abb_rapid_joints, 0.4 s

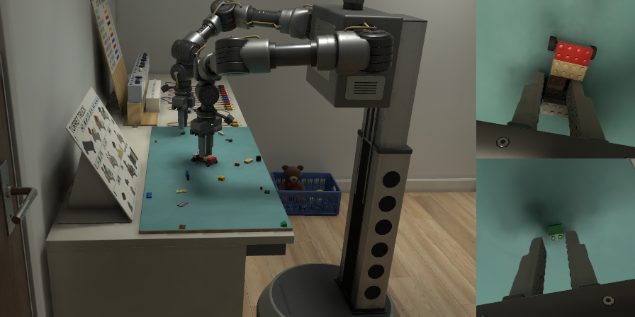R joints 95 32 -127 84 -56 8 -13, 568 -316 51, 0 0 -100, -39 -92 0, 22. L joints 86 -6 -110 77 -70 0 129, 497 -24 46, 0 0 -100, 70 71 0, 25. Torso joints 761. Base. Camera 610 1610 668, -13 -92 -36, -99 12 4
T_ROB_R: MoveAbsJ [95.4,31.5,-127.0,84.3,-56.3,7.9,-13.3], vmax, fine, tool0;
T_ROB_R: g_MoveTo 21.8;
T_ROB_L: MoveAbsJ [86.0,-6.2,-109.7,76.9,-70.2,0.4,129.4], vmax, fine, tool0;
T_ROB_L: g_MoveTo 24.7;
Set_torso [761.1];
Set_base [0.0,0.0,0.0];

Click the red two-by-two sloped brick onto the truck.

T_ROB_R: MoveAbsJ [95.4,31.6,-127.0,84.4,-56.3,7.8,-13.3], vmax, fine, tool0;
T_ROB_L: MoveAbsJ [86.6,-6.1,-109.3,77.7,-70.7,0.7,129.5], vmax, fine, tool0;
T_ROB_L: g_MoveTo 21.7;
